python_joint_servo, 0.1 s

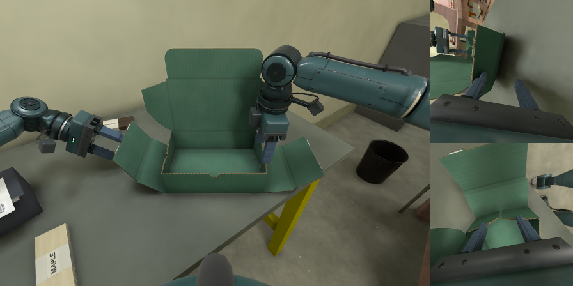R joints 89 31 -86 91 89 -93 -31, 491 -122 81, 0 0 -100, -100 -1 0, 64. L joints 62 58 -67 76 135 -74 5, 502 243 64, 0 -85 -53, -1 53 -85, 60. Torso joints 362. Base. Head 0 42. Camera 110 0 438, 75 0 -67, 0 -100 0
right.servo_j([1.547, 0.543, -1.507, 1.591, 1.554, -1.619, -0.533])
right.gripper.move(0.064)
left.servo_j([1.090, 1.015, -1.178, 1.334, 2.348, -1.296, 0.090])
left.gripper.move(0.060)
torso.move(0.362)
base.move(0.000, 0.000, 0.000)
head.move(0.001, 0.731)

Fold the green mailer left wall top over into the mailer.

right.servo_j([1.525, 0.540, -1.522, 1.577, 1.535, -1.595, -0.542])
left.servo_j([1.092, 1.006, -1.179, 1.321, 2.347, -1.301, 0.089])
torso.move(0.361)
